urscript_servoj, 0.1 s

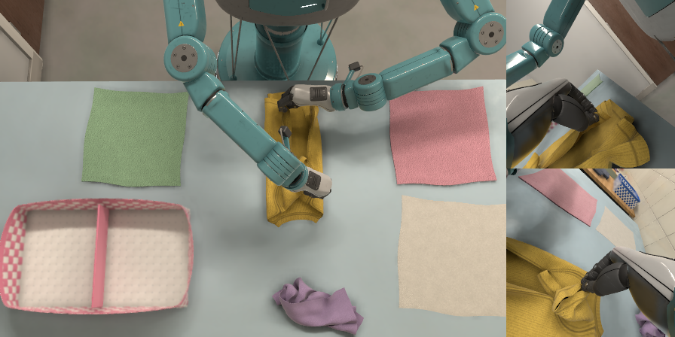R joints 85 1 -79 48 86 -62 -32, 597 42 831, -5 -13 -99, 28 95 -14, 0, tips 14 42 125, 22 49 125, 3 49 125. L joints 60 43 -81 112 102 -28 -53, 381 -2 811, 0 -47 -88, 0 88 -47, 0, tips 15 -43 123, 17 -56 125, 4 -51 124. Torso joints 240. Base. Camera 843 -85 2042, -23 0 -97, 0 100 0
servoj([1.4789, 0.0145, -1.3711, 0.8361, 1.5008, -1.0851, -0.5547]) # right
rq_move(255) # right
set_thumb([0.014, 0.042, 0.125]) # right
set_index([0.022, 0.049, 0.125]) # right
set_middle([0.003, 0.049, 0.125]) # right
servoj([1.0464, 0.7545, -1.4097, 1.9469, 1.7812, -0.4815, -0.9174]) # left
rq_move(255) # left
set_thumb([0.015, -0.043, 0.123]) # left
set_index([0.017, -0.056, 0.125]) # left
set_middle([0.004, -0.051, 0.124]) # left
set_torso([0.240])
set_base([0.000, 0.000, 0.0000])

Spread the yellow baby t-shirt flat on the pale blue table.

servoj([1.4636, -0.0029, -1.3725, 0.8054, 1.4944, -1.0720, -0.5747]) # right
rq_move(254) # right
set_thumb([0.019, 0.074, 0.108]) # right
set_index([0.019, 0.028, 0.115]) # right
set_middle([0.005, 0.039, 0.119]) # right
servoj([1.0109, 0.7535, -1.3866, 1.9288, 1.8240, -0.4842, -0.9858]) # left
set_thumb([0.019, -0.068, 0.110]) # left
set_index([0.019, -0.034, 0.115]) # left
set_middle([0.004, -0.045, 0.121]) # left
set_base([0.000, 0.000, 0.0001])
